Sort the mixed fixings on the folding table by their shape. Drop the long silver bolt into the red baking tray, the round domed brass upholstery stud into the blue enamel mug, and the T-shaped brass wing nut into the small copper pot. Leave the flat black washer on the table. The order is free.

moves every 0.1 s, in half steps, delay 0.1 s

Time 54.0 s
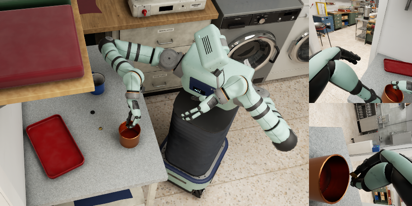C553 R498816459462587467547488413006t512529605i518548606m503548605e468793557 L553759444432565532543500590081t513510603i518411604m503411605e648773422

R502532502
R502536500
R502538502
R502536502
R502532502
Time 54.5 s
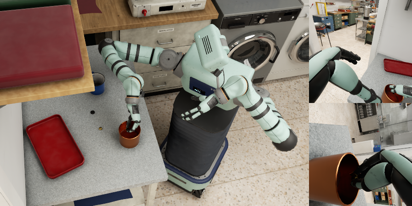C553 R498825459462587467547487413006t512529605i518548606m503548605e467797557 L553759444432565532543500590081t513510603i518411604m503411605e648773422

R504524502
R502512502
R502502502
hold
hold
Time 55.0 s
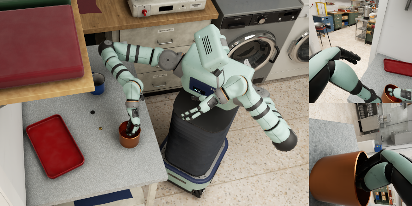C553 R498831459462587467547487413006t512529605i518548606m503548605e467800558 L553759444432565532543500590081t513510603i518411604m503411605e648773422

Rt501503499
Rt500501500i500499500m500500501
Rt500499500i500501500m500501500
Rt500499500i500502500m500502500
Rt500498500i500502500
Rt500497500i500503500m500503500
